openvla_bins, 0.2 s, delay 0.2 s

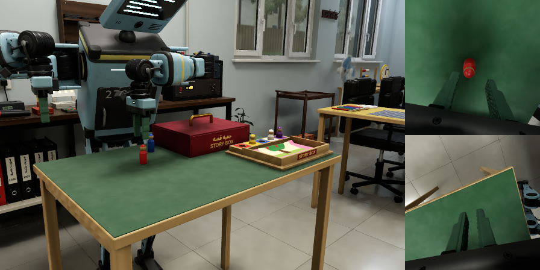R -461 -50 949, 0 97 23, -51 -20 83, 15. L -202 -3 1072, -2 97 23, -64 -19 74, 43. Base. Camera 343, 1 -97 -23

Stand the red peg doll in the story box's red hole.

128 128 128 128 128 128 34 129 149 133 128 128 128 99 128 128 128
